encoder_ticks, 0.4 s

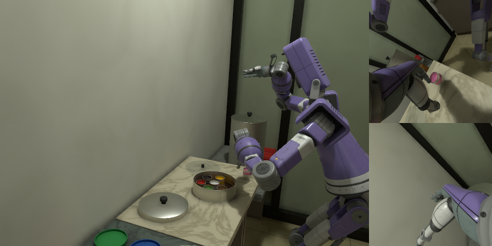R joints 103 53 -26 133 30 -115 138, 500 -290 549, 95 24 -17, 23 -97 -12, 96, tips 15 -12 123, 21 106 124, 4 106 125, -13 107 122. L joints 65 43 -49 121 78 -72 -56, 401 44 99, 29 -11 -95, 35 94 0, 36, tips 15 -11 125, 15 -81 125, 6 -44 74, -10 -40 66. Torso joints 429. Base. Camera 98 1574 744, 37 -89 -27, -92 -39 3
3215,2653,1757,3559,2389,742,3616,96,15,-12,123,21,106,124,4,106,125,-13,107,122,2792,2533,1488,3426,2939,1232,1408,36,15,-11,125,15,-81,125,6,-44,74,-10,-40,66,429,0,0,2048

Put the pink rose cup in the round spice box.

3215,2653,1758,3559,2389,742,3616,96,15,-12,123,21,106,124,4,106,125,-13,107,122,2794,2403,1411,3430,2770,1228,1568,36,15,-11,125,15,-81,125,7,-44,74,-10,-40,66,429,0,0,2048
